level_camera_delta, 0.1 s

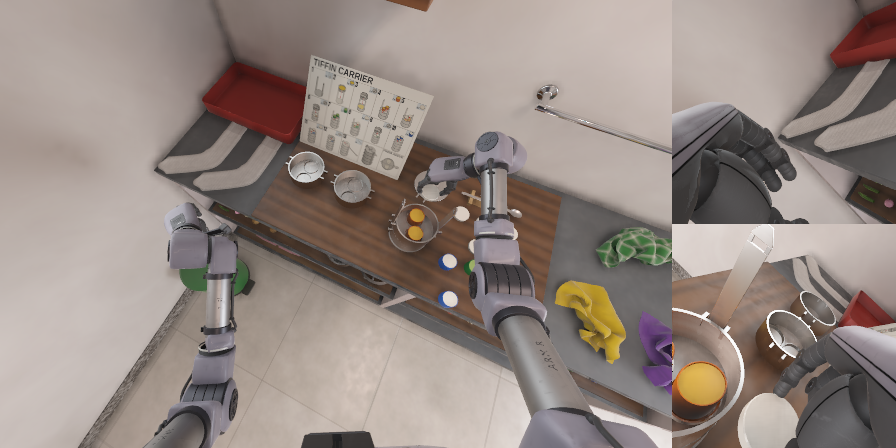R 296 702 386, -2 100 1, -97 -2 25, 34, tips 14 12 124, 23 77 126, 5 44 65, -12 41 57, -27 39 52. L -389 681 271, -16 97 20, 57 26 -78, 32, tips 15 -23 124, 23 -71 125, 5 -70 125, -13 -70 122, -33 -71 109. Base. Camera 856, 0 93 36, 100 0 0

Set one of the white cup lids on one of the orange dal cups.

R471491484500492500485t501508499i500493499m500500500r500500501l500500500 L500500499500500500501t500500500i500500500m500501500r500500500l500499500 B500500500
